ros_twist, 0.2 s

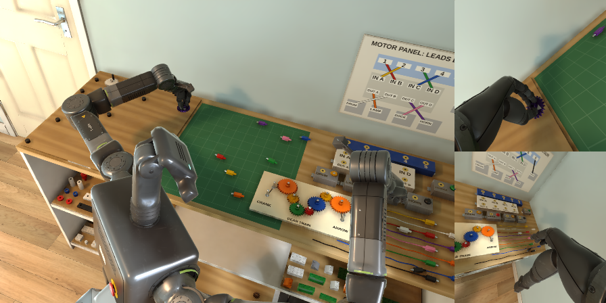R 565 -215 324, 0 0 -100, 100 0 0, 96, tips 15 -12 123, 21 106 124, 4 106 125, -13 107 122, -28 104 102. L 418 601 98, 0 1 -100, -82 -58 -1, 8, tips 15 -34 124, 23 -57 125, 7 -58 125, -10 -43 56, -22 -42 51. Base. Camera -47 -501 1058, 37 59 -72, 87 -49 4

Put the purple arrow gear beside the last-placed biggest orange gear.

right_twist: {linear: {x: 0.000, y: 0.000, z: 0.000}, angular: {x: 0.00, y: 0.00, z: 0.00}}
right_gripper: {position: 0.096}
right_thumb: {thumb_x: 0.000, thumb_y: 0.000, thumb_z: 0.000}
right_index: {index_x: 0.000, index_y: 0.000, index_z: 0.000}
right_middle: {middle_x: 0.000, middle_y: 0.000, middle_z: 0.000}
right_ring: {ring_x: 0.000, ring_y: 0.000, ring_z: 0.000}
right_little: {little_x: 0.000, little_y: 0.000, little_z: 0.000}
left_twist: {linear: {x: 0.101, y: -0.228, z: 0.003}, angular: {x: -0.02, y: 0.00, z: -0.49}}
left_gripper: {position: 0.000}
left_thumb: {thumb_x: 0.000, thumb_y: 0.000, thumb_z: 0.000}
left_index: {index_x: 0.000, index_y: 0.000, index_z: 0.000}
left_middle: {middle_x: 0.000, middle_y: 0.000, middle_z: 0.000}
left_ring: {ring_x: 0.000, ring_y: 0.000, ring_z: 0.000}
left_little: {little_x: 0.000, little_y: 0.000, little_z: 0.000}
cmd_vel: {linear: {x: 0.000, y: 0.000}, angular: {z: 0.00}}
